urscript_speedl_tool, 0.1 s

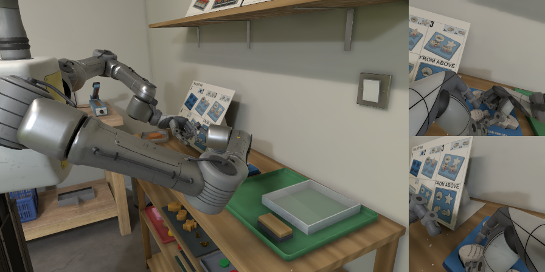R 9 448 1078, -44 78 45, 70 -1 71, 24, tips 14 23 133, 16 77 135, 7 48 68, -11 47 60. L -62 365 1067, 55 66 -50, -67 0 -74, 19, tips 15 -26 134, 17 -75 135, 7 -47 79, -11 -44 71. Base. Camera 480, -1 31 95, 100 4 0

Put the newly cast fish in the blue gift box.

speedl(in_tool([0.000, 0.000, 0.000, 0.00, 0.00, 0.00]), a=5) # right
rq_move(167) # right
set_thumb([-0.005, -0.021, -0.001]) # right
set_index([0.000, 0.000, 0.000]) # right
set_middle([0.000, -0.010, 0.036]) # right
set_ring([0.000, -0.010, 0.025]) # right
speedl(in_tool([0.000, 0.000, 0.000, 0.00, 0.00, 0.00]), a=5) # left
rq_move(208) # left
set_thumb([0.000, 0.000, 0.000]) # left
set_index([0.000, 0.000, 0.000]) # left
set_middle([0.000, 0.000, 0.000]) # left
set_ring([0.000, 0.000, 0.000]) # left
set_base([0.000, 0.000, 0.00])
